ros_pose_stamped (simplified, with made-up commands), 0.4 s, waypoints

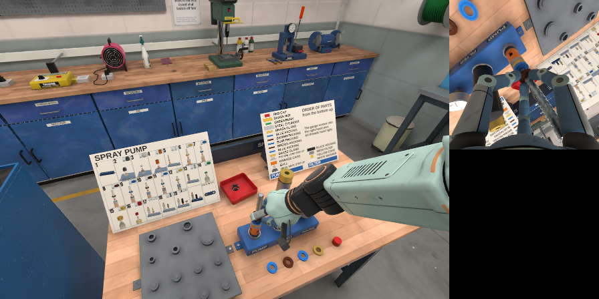R 403 115 151, 32 38 -87, 54 68 50, 17, tips 0 -15 146, 15 9 147, -15 9 147. Base. Camera 62 212 670, 78 2 -62, 3 -100 0
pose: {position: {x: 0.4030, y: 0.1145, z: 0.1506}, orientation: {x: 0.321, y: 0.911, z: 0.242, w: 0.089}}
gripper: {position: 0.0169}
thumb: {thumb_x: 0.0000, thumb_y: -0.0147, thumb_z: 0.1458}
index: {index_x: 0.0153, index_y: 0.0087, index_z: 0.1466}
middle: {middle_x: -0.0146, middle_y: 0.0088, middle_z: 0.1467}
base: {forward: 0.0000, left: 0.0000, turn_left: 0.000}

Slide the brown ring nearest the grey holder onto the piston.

pose: {position: {x: 0.4030, y: 0.1155, z: 0.1466}, orientation: {x: 0.321, y: 0.912, z: 0.241, w: 0.087}}
gripper: {position: 0.0019}
thumb: {thumb_x: 0.0000, thumb_y: -0.0118, thumb_z: 0.1443}
index: {index_x: 0.0083, index_y: 0.0049, index_z: 0.1436}
middle: {middle_x: -0.0068, middle_y: 0.0041, middle_z: 0.1430}
base: {forward: 0.0006, left: -0.0001, turn_left: 0.000}
